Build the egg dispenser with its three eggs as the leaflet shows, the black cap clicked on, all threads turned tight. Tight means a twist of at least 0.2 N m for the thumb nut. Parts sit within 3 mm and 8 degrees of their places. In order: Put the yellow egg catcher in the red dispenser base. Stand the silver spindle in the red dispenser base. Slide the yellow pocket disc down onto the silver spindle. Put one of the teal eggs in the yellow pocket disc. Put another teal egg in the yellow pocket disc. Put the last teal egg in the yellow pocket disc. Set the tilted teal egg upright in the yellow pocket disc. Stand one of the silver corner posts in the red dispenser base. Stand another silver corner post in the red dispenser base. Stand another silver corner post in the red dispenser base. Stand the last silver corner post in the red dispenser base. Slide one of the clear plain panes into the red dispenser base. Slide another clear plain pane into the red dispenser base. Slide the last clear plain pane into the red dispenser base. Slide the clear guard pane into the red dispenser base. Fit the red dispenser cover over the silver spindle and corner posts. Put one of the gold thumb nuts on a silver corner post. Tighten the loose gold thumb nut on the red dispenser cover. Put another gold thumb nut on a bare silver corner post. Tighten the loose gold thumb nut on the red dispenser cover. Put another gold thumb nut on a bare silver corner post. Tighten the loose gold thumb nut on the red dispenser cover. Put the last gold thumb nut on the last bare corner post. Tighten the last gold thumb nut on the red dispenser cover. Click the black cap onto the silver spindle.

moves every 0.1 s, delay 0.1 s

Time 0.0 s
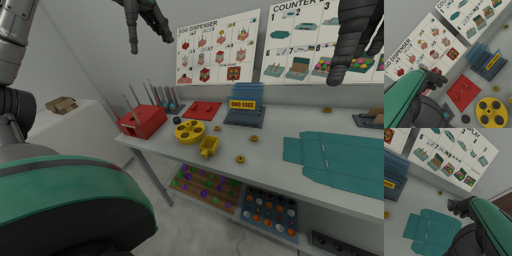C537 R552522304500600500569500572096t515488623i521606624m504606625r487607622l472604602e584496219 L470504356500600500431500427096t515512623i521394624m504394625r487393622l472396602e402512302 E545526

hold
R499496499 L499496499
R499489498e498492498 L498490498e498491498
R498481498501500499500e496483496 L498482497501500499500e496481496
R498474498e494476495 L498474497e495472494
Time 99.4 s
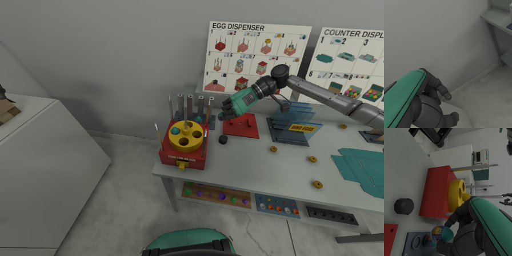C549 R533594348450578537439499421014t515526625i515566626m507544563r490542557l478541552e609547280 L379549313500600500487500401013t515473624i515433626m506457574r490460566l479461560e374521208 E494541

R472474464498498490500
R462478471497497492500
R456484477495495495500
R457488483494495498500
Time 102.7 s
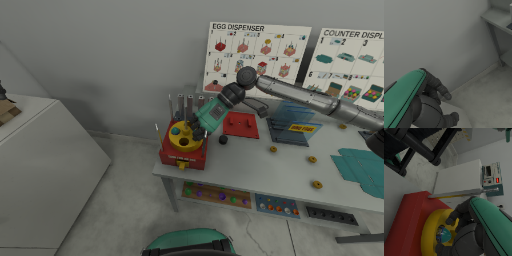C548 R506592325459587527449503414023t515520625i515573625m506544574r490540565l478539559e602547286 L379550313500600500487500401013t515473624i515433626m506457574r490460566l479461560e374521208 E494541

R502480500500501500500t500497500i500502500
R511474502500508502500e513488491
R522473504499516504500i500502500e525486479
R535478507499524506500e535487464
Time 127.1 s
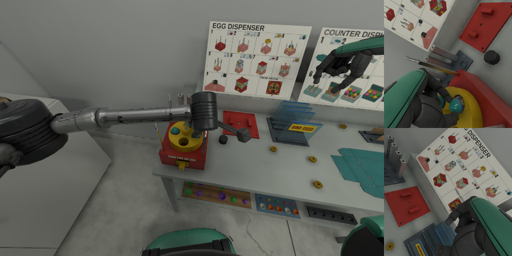C548 R598552340500600498462502593023t515521624i515573625m507543574r490540566l479539559e628531243 L503590326471595510469500405009t515472624i515440626m506457574r490460566l478461559e424547287 E494541

Lm500500497r500500497l501500497
Lm500500497r500500497
Lt501494499m500500497l500499498
Li501507498m500500497r500499498
L502500500500501504500m500500497l500499498
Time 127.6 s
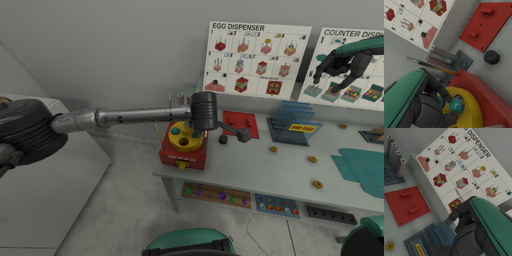C548 R598552340500600498462502593023t515521624i515573625m507543574r490540566l479539559e628531243 L503590326471595510469500405008t515471624i515440626m506456569r490460561l479460555e424547287 E494541

L504500500500501509500r500499499
L505500500499500511500
L505501500499499511500t501493498r499499499
L504501500500500511500
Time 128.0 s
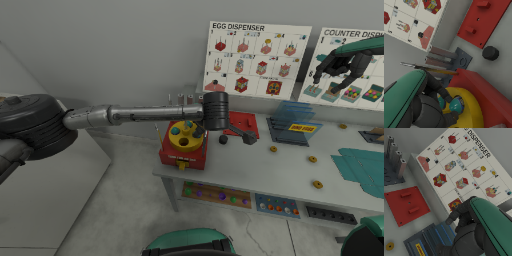C548 R598552340500600498462502593023t515521624i515573625m507543574r490540566l479539559e628531243 L504589327460591509469495405008t515471624i516441626m506456567r490459560l479459554e430545289 E494541

L504501499500500511500
L504501499499500511500
L504501500499500511500
L504501500500500511500
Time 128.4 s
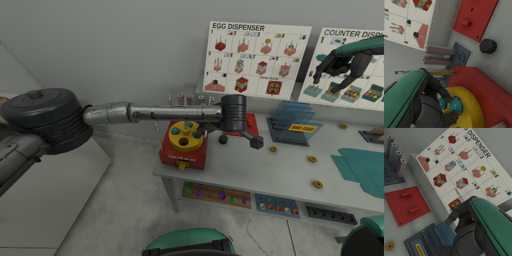C548 R598552340500600498462502593023t515521624i515573625m507543574r490540566l479539559e628531243 L505590326447584508470490405007t515471624i516440626m506456567r490459559l479459554e438543291 E494541

L504501500500500510500
L503500500500500507500
hold
hold
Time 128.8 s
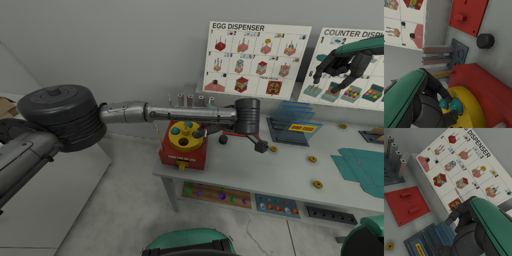C548 R598552340500600498462502593023t515521624i515573625m507543574r490540566l479539559e628531243 L506589327435576507472485405006t515470624i516441626m506456567r490459559l479459554e446542291 E494541

hold
L498500500498500497500e494498501
L497500501496500494500
L497499502495500493500
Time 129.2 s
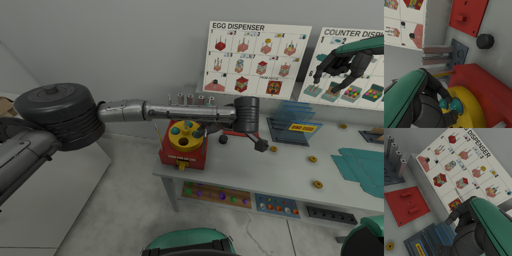C549 R598552340500600498462502593023t515521624i515573625m507543574r490540566l479539559e628531243 L506589327438578506471485405006t515470624i516441625m506456566r490459559l479459554e445541291 E494541

L498499502495501493500t501496499i500504499
L498500501497500496500t500499500i500501500
Lt500501500i500499500
Lt500501500i500499500
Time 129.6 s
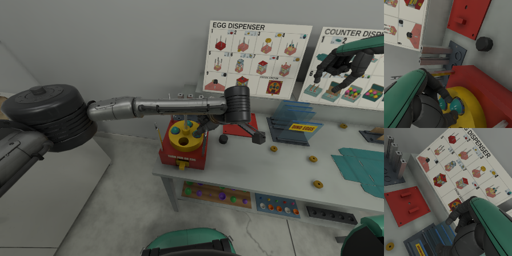C549 R598551340500600498462502593023t515521624i515573625m507543574r490540566l479539559e628531243 L505589327444583502470482406007t515470624i516441626m506456566r490459559l479459554e441542291 E494541

Lt500502500i500498500
Lt500502500i500497500
Lt500506500i499492500m500500501r500500501l500500501
Lt500508500i499489500m500501503r500500502
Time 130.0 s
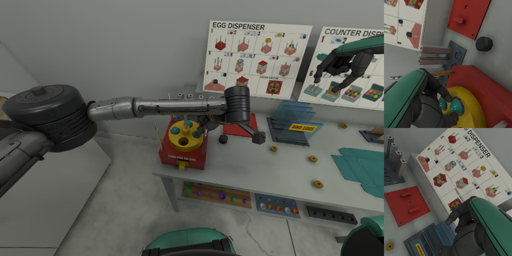C549 R598551340500600498462502593023t515521624i515573625m507543574r490540566l479539559e628531243 L505589327444583502470482406011t515473624i516438626m506456566r490459559l479459554e441542291 E494541

Lt500506500m500502504l500500503
Lt500501501m500501504r500500502
Lr500500502
Lt500499500m500500502r500500502l500500502
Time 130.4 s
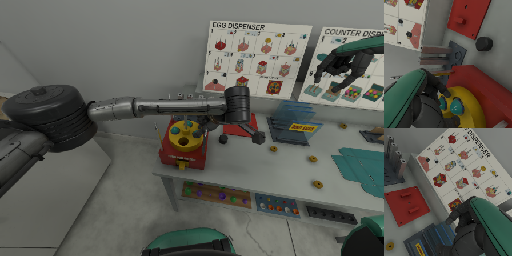C549 R598551340500600498462502593023t515521624i515573625m507543574r490540566l479539559e628531243 L505589327444583502470482406021t515480624i515428626m506458570r490459562l478459556e441542291 E494541

Lm500499502r500500502
Lr500500502
Ll501501501
Lm500499502r500501501
Lr500501501
L500498500l500501501
L500490500r500500501
L500478500499500500500t500501500i500499500e499488501
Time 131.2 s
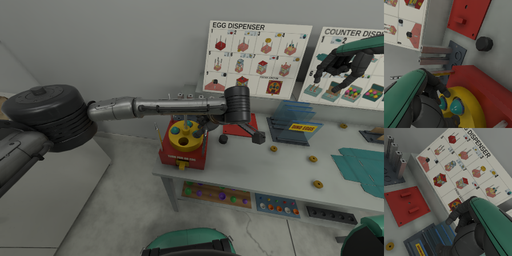C549 R598551340500600498462502593023t515521624i515573625m507543574r490540566l479539559e628531243 L505589327444583502470482406021t515479624i515428626m506457574r490460565l479461559e441542291 E494541

L500464500e499469502
L499454502500500499500e499453502
L497451511500499496500e496450499
L496456523500497492500e492466497
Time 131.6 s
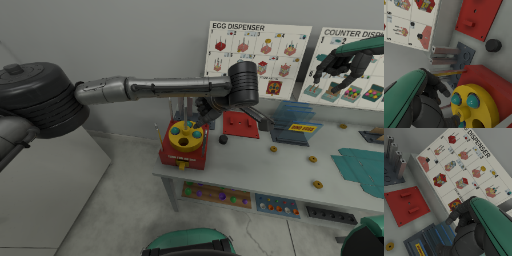C549 R598552340500600498462502593023t515521624i515573625m507543574r490540566l479539559e628531243 L505578327444583502470481407023t515479624i515427626m506456574r490460566l478461560e440530292 E494541

L493476539501495487500e489489498
L490500550501494483500e486509500
L489513555501493482500e486518500
L489518554501493482500e490520500
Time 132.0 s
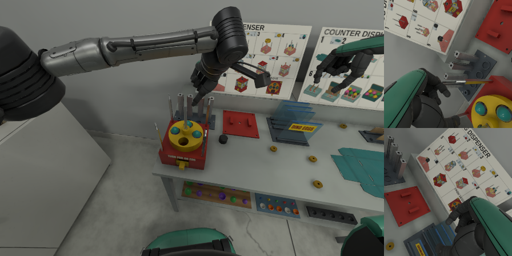C549 R598552340500600498462502593023t515521624i515573625m507543574r490540566l479539559e628531243 L503565342459591500473487405023t515479624i515427626m506456574r490460566l478461560e436523291 E494541

L490521553502493482500e493521500
L490521553502493481500e497521500
L490520550502493482500e501520500
L491518544502494485500e506517500
